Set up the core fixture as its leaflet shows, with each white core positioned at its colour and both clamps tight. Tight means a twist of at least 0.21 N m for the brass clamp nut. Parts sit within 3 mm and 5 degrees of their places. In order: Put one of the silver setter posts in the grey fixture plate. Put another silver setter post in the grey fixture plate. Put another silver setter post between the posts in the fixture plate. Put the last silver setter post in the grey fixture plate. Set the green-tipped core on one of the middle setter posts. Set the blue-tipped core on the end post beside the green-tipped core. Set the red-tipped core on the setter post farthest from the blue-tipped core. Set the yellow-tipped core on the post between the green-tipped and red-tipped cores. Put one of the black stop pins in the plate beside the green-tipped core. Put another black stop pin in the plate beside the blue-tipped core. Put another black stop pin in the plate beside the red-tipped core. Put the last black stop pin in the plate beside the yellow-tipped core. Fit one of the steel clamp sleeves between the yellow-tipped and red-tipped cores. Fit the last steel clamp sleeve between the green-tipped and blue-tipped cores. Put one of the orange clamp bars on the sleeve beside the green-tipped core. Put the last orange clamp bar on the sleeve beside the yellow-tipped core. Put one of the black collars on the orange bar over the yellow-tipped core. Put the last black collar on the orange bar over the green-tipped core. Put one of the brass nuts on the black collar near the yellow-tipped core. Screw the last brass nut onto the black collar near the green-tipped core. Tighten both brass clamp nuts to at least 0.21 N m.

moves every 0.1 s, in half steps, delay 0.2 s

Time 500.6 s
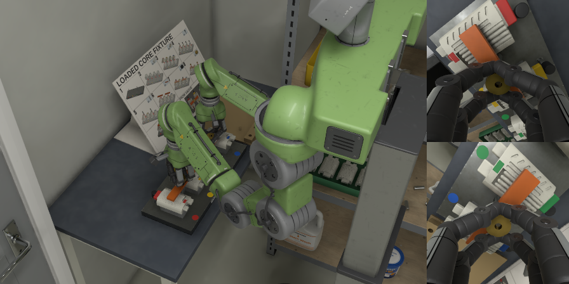C545 R495810574500600499403499478000t521499643i518505646m482504645r482499644e562769543 L472810529500600501454499589000t520501643i518494646m482498644r482505646e517770470

L500496498500518502500m500527482
L500496498502512500500i500534477m500527482r500465476
L500496500502510500500i500535477
L500496500500510500500
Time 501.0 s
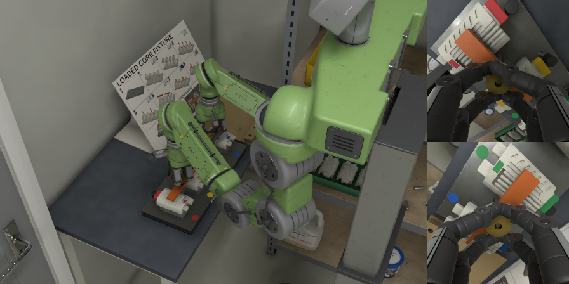C545 R495810574500600499403499478000t521499643i518505646m482503645r482499644e562769543 L472810529500600500466500594000t521497641i518492647m482500643r482506647e517770470

L500498500500510502500r500463475
L500498500500510502500
L500498500500510500500r500461474
Rm500469479 L500496500500510500500
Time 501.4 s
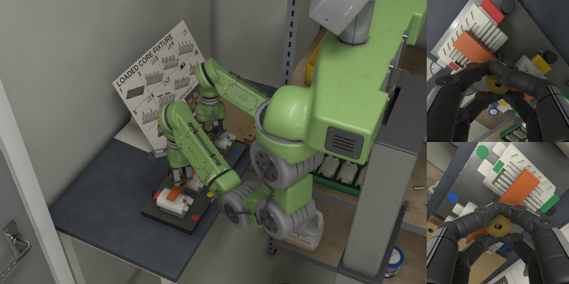C545 R495810574500600499403499478000t521499643i518505646m482504645r482499644e562769543 L472810529500600501472499596000t521497641i518491648m482500643r482508648e517770470

Ri500468478 L500496500500510500500
L500498500500510500500
L500498500500510500500
R502498498500500500500 L502498498500500500500
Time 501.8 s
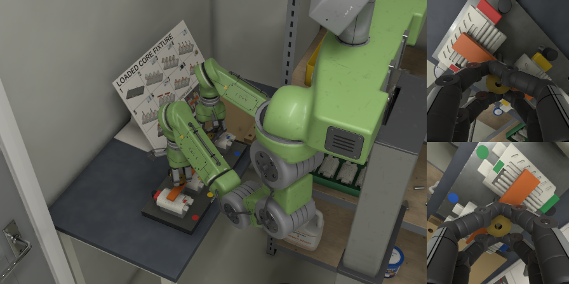C545 R495810574500600499403499478000t521499643i518505646m482504645r482498644e562769543 L472810529500600501478499598000t521496640i518491648m482501643r482508648e517770470

R502498498
hold
Ri500467477
hold
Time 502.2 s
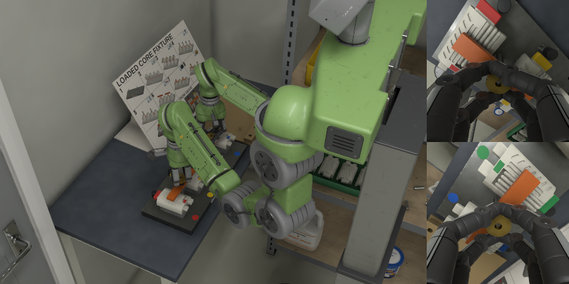C545 R495810574500600498403499477000t521499643i518505647m482503645r482498644e562769543 L472810529500600501478499598000t521497641i518491648m482501643r482508648e517770470

Rt498517490 Lt498489493
R502498498502500500500t497513492i500472481m500474484r500522486 L500500498500500500500t498493496i500532480m500521486r500466478
R502498498502498500500t498499498i500490492m500492494r500505495 L500498498500498500500t498506501i500514491m500503496r500485490
R502498498500496500500t498485503i500509499m500512501r500486502 L500498498500496500500t498519505i500493498m500483502r500508497
R502498498500492500500t499480504i500517501m500518502r500481503 L500498500500492500500t498521505i500486499m500477503r500514498
R502496498500488500500t499479504i500519502m500521503r500479504 L500498500500490500500t497528508i500488500m500475505r500515500
R500498498500488500500t499487501i500517501m500518502r500482502 L504500503500490500500t497532508m500479504r500513501
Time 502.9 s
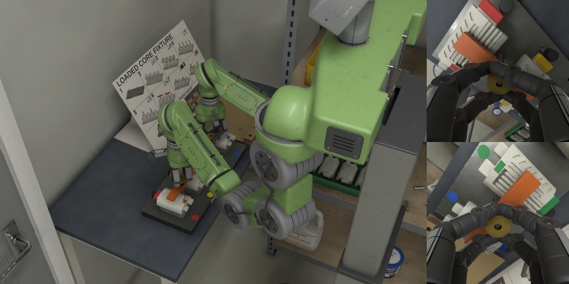C545 R495811574500600498403499474000t520492644i518507645m482507644r482494644e562769543 L472810529501600501475499597000t521498639i518487646m482498642r482511646e517770470

R500498500500486500500t499497500i500506500m500507500r500494500 L502500500500492500500t498515502m500493501r500505500
R502498500500482500500t499502500i500499500m500499500r500501500 Lt500501500m500499500r500501500
R502498498500476500500 Lt501494499m500503500r500498500
R503496496502472502500 Lt501494500
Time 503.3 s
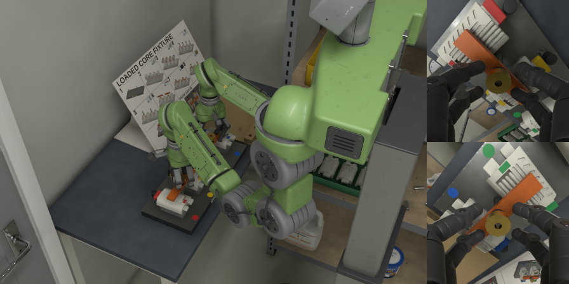C545 R495810574500600498407499464033t519476647i518525646m482525647r482475646e562768543 L472810529500600501469499595036t518530647i518478647m482474647r482525646e517770470

R501496496502476502500
R500498498500488500500
hold
R502500500
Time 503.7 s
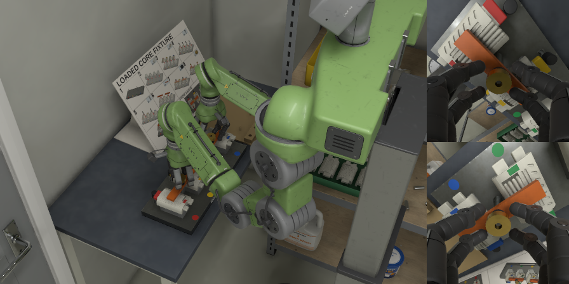C545 R495810574499600499414499449027t518478647i518522647m482522647r482478647e563768543 L472810529500600501469499595030t519523647i518477647m482477647r482523647e517770470

hold
hold
Rt500504500i500497500m500497500r500504500
R501498496t500505500i500495500m500495500r500505500
R501498496500502500500t500505500i500495500m500495500r500505500
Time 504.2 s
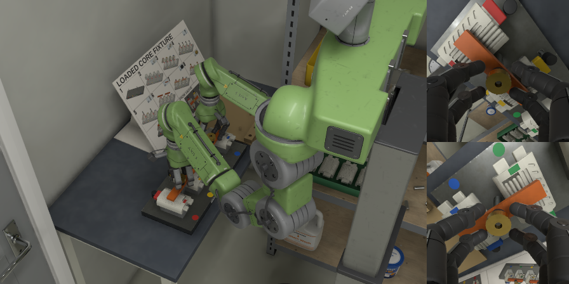C545 R495810574500600498414499449027t518478647i518522647m482522647r482478647e562768543 L472810529500600501469499595030t519523647i518477647m482477647r482523647e517770470

Rt500505500i500495500m500495500r500505500
R502498498500502500500t500505500i500495500m500495500r500505500
Rt500505500i500495500m500495500r500505500
R502498498500502500500t500505500i500495500m500495500r500505500
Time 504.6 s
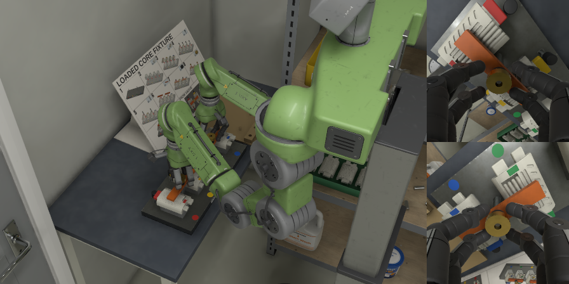C545 R495810574500600498414499450018t518484647i518517647m482517647r482483647e562768543 L472810529500600501469499595030t519523647i518477647m482477647r482523647e517770470

Rt500505500i500495500m500495500r500506500
R500498498500502500500t500505500i500495500m500499500r500506500
Rt500500499i500495500r500507500
R500498498502502500500t500499499i500494499r500507499
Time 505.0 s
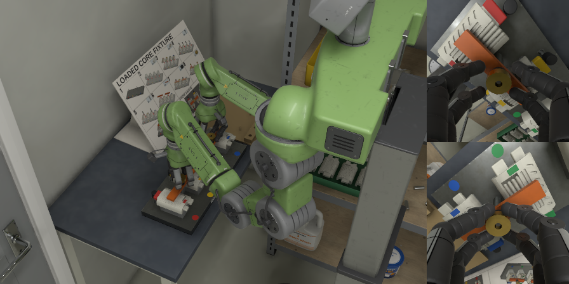C545 R495810574500600498413499451005t518490647i518511647m482512647r482488647e562768543 L472810529500600501469499595030t519523647i518477647m482477647r482523647e517770470

R500500498502504500500t500507497i500492496m500490496r500510495
R502500498500506500500t500517493i500480489m500477489r500522488
R502498498500508500500t500524487i500469480m500468481r500533478
R500498498500516500500t500524486i500467478m500467479r500534477
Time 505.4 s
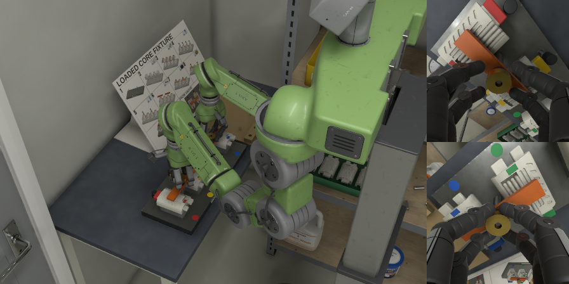C545 R495810574500600499412500452002t519491646i518509647m482511647r482491648e562768543 L472810529500600501469499595030t519523647i518477647m482477647r482523647e517770470

R503496496500522500500
R505496497500524500500t498514491i500468479m500472482
R503496496500528500500t498512493i500470482m500475485r500529482
R503496496500530500500t498514491i500467478m500475483r500530480
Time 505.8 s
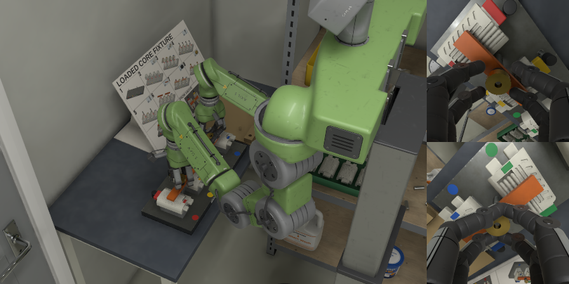C545 R494810574500600499408500462000t520502642i518507646m482505644r482495646e562768543 L472810529501600501469499595030t519523647i518477647m482477647r482523647e517770470

R503496496500528500500t498515491m500474483
R503498496500528500500
R501498496500528500500
R503498496502524500500
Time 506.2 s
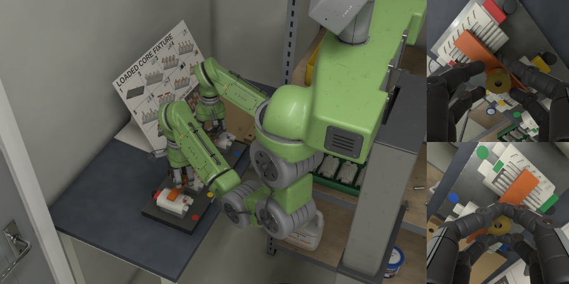C545 R495810574500600498402500480000t520501642i518508647m482504644r482499644e562769543 L472810529500600501469499595030t519523647i518477647m482477647r482523647e517770470

R503498496502516500500m500472482
R503498496500510500500
R505498495500510500500i500466477m500471481
R505498495500510500500
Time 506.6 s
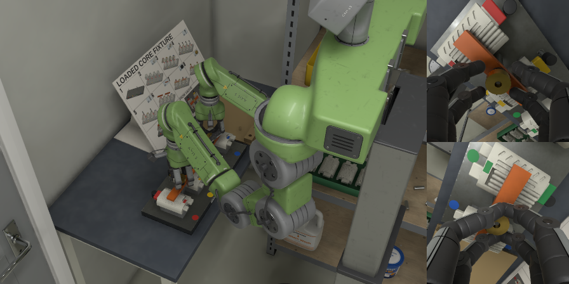C545 R494810574499600499400499496000t520503642i518508647m482505644r482499644e562770543 L472810529501600501469499595030t519523647i518477647m482477647r482523647e517770470

R505498495500512498500
R505498495500518498500
R503498494500524500500i500464476m500469480
R503498494500528500500e500500500
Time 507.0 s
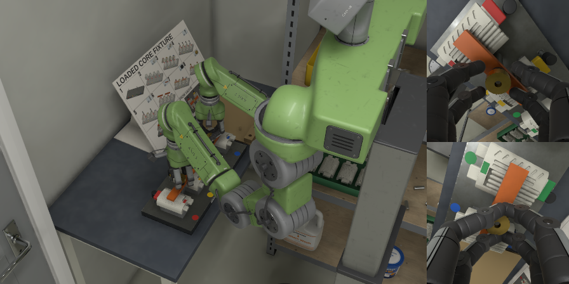C545 R494810574500600498400500503000t520503641i518509648m482507645r482501644e561770544 L472810529500600501469499595030t519523647i518477647m482477647r482523647e517770470

R503498494502528500500r500525482
R503498494502530498500e500494498 Le498500502
R503498494500530498500m500466478
R503498496500490500500
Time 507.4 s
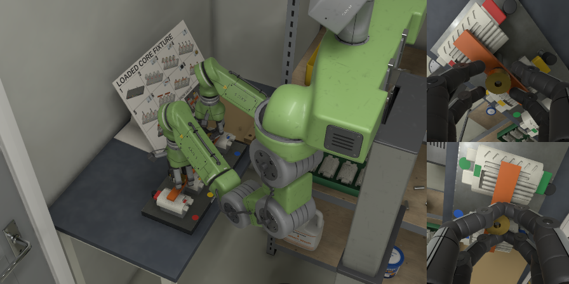C545 R494810574499600499402500521000t521502642i518509648m482509646r482502643e562771543 L472810529500600501469499595030t519523647i518477647m482477647r482523647e517770470

R503498496
hold
hold
hold
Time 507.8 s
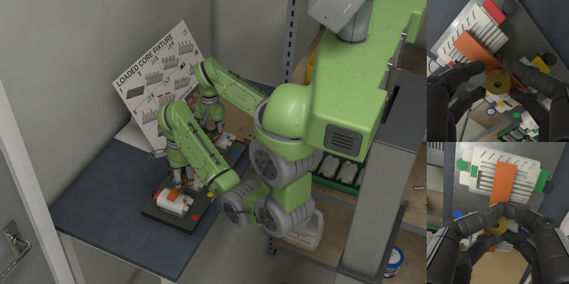C545 R494810574499600499402500522000t521503641i518509648m482510647r482501643e562770543 L472810529501600501469499595030t519523647i518477647m482477647r482523647e517770470

R502498498
hold
hold
hold
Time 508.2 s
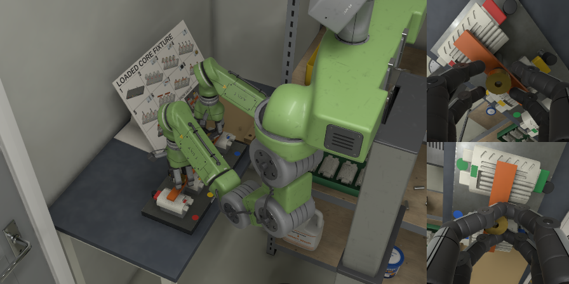C545 R494810574499600499402500522000t521503641i518509648m482510647r482501643e561770544 L472810529500600501469499595030t519523647i518477647m482477647r482523647e517770470

R502498498500500500500
hold
Ri500465476
Rt497512492m500467478r500524482
Rt498510493i500467478m500468479r500522483 Lt500502500i500497500m500498500r500502500
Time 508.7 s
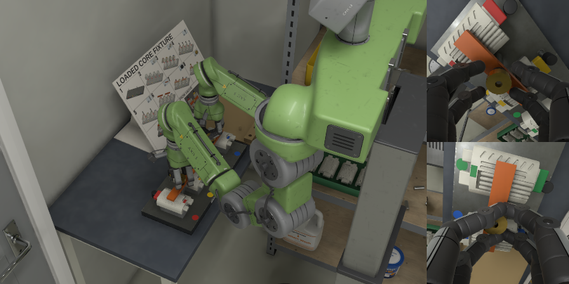C545 R494810574499600498402500522000t521503641i518509648m482510647r482501643e561770544 L472810529500600501469499595030t519523647i518477647m482477647r482523647e517770470

R505498497t498494501i500484490m500485491r500505495 Lt500508500i500492500m500492500r500508500
R507498495t498461507i500521502m500522502r500468505 L502496498t500513500i500487500m500487500r500513500
Rt499440506i500543503m500550502r500448506 Lt500516500i500483500m500483500r500517500
R511498494t499436505i500550502m500549502r500439503 Lt500517500i500482500m500482500r500518500
Rt499436501i500536498m500535498r500444496 Lt500518500i500481500m500481500r500519500
Rt498478497i500516496m500513497r500477495 Lt500517500i500482500m500482500r500518500
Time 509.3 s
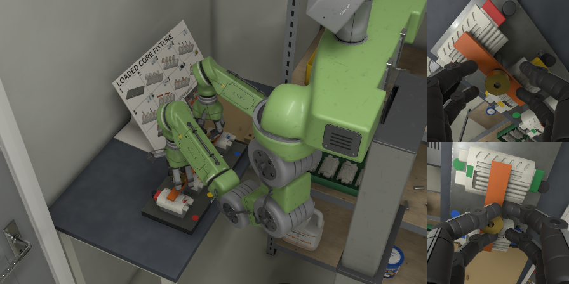C545 R492809575499600499402499522017t521493641i518525650m482526649r482482647e560769544 L471810529501600501469499595054t519536647i518466647m482465647r482534647e517770470

Rt499499500r500497498 Lt500511499m500488499
Rt499507502r500507501
Rt500506501i500500499m500500499
Rt500503501m500499500r500504501
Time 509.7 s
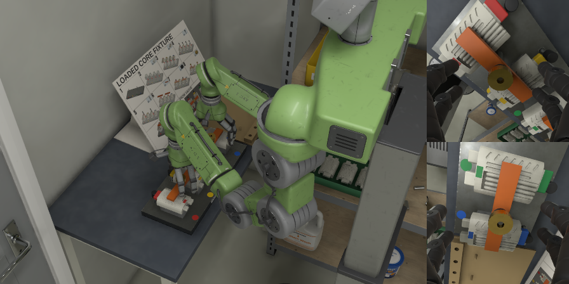C545 R495809574499600499402500522109t519435645i518559648m482560647r482435645e562770543 L473809529500600501469499595096t519556647i518444647m482444647r482556647e518770470

Ri500499500
Rt500501500
Rt500501500i500499500r500501500
Rt500501500m500499500r500501500
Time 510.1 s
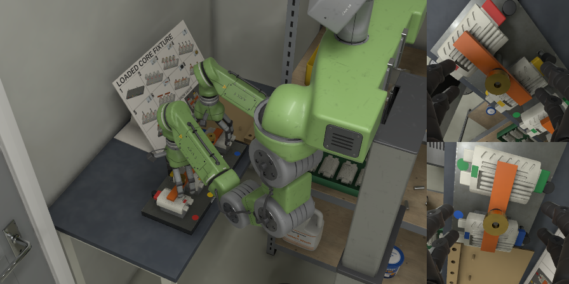C545 R494810574500600498402500522103t519440646i518559647m482559647r482440646e562770544 L472810529501600501469499595099t519558646i518442647m482442646r482558647e517770470

Rr500501500
hold
R500498498
R502494498 L500494498
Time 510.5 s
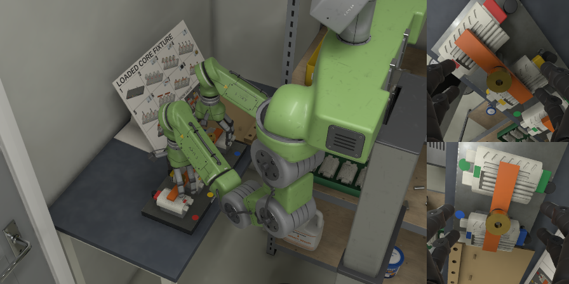C545 R495810574499600499402500522101t519442646i518558647m482558647r482441646e562770544 L472810529500600501469499595100t519558646i518442647m482442646r482558647e517770470

R502482498 L503480496
R506468501e500476500 L503468493500498500500e498494502
R523462517 L501464472500488500500
R544464537 L501464443500474500500
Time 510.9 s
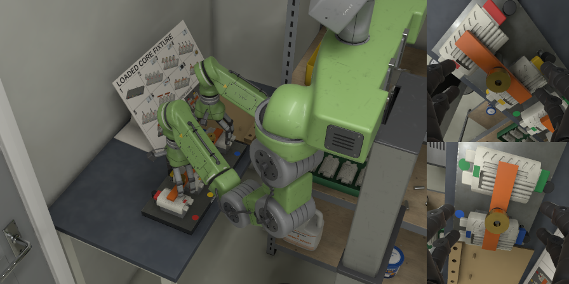C545 R494808574500600499402500522101t519442646i518558647m482558647r482442646e561769544 L472808529500600501469499595100t519558646i518442647m482442646r482558647e517769470

R568468562 L501468411498460500500
R585468579502500500500 L499468388498450500500
R595468587 L499468376498444500500
R597468590502500498500 L499468374498442500500
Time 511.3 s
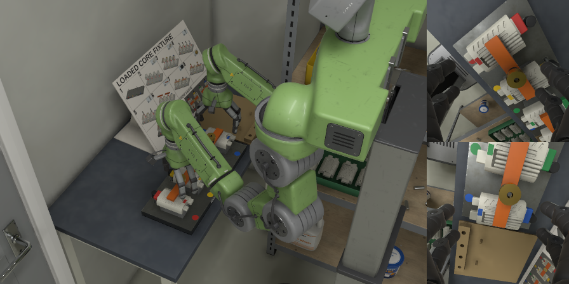C545 R500802580499600498402499522101t519442646i518558647m482558647r482442646e565763544 L472802521500600501457499590100t519558646i518442647m482442646r482558647e520766464

R591470587 L498470380498446500500
R583474579 L497474389498450500500
R564480561 L498482416496462499500
R543488541 L498488445496474499500
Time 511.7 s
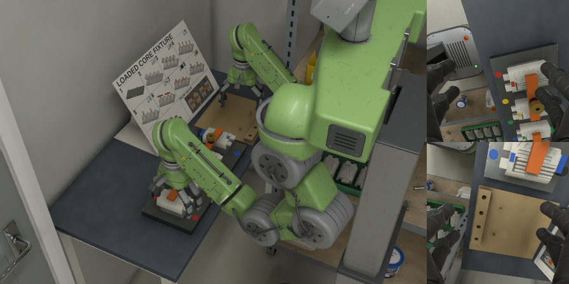C545 R522794600498600499402499522101t519442646i518558647m482558647r482442646e570758546 L472794493499600502422498563100t519558646i518442647m482442646r482558647e530761451

R523494521 L499494471
R507496505502500498500 L500498488498496500500
hold
hold
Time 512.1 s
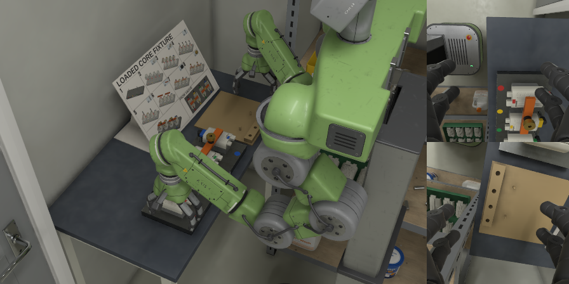C545 R532792610499600499402499522101t519442646i518558647m482558647r482442646e571755549 L471791480499600501411499546100t519558646i518442647m482442646r482558647e535757447

R502500498
hold
hold
hold
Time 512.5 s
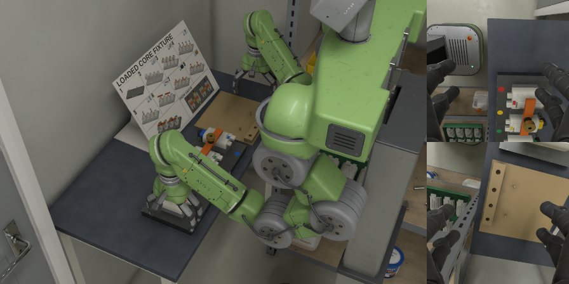C545 R532791610500600500402500521101t519442646i518558647m482558647r482442646e571755549 L471791480500600500411500545100t519558646i518442647m482442646r482558647e535757447

hold
hold
hold
hold
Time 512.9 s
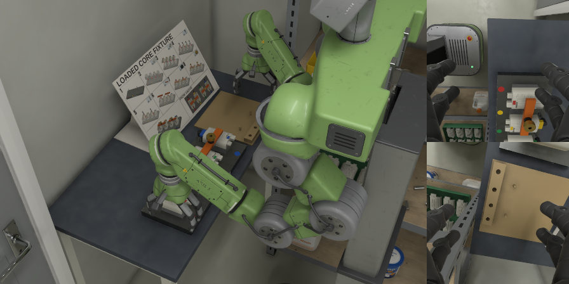C545 R532792610500600500402500521101t519442646i518558647m482558647r482442646e571755549 L471791480500600500411500545100t519558646i518442647m482442646r482558647e535757447

hold
hold
hold
hold
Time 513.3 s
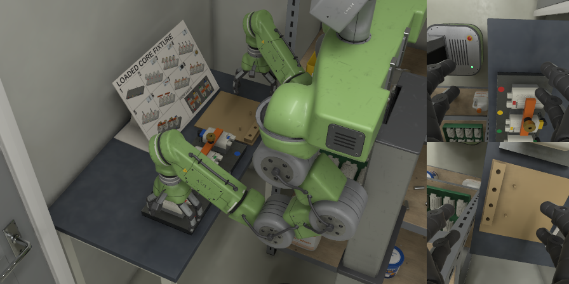C545 R532792610500600500402500522101t519442646i518558647m482558647r482442646e571755549 L471791480500600500411500545100t519558646i518442647m482442646r482558647e535757447

done
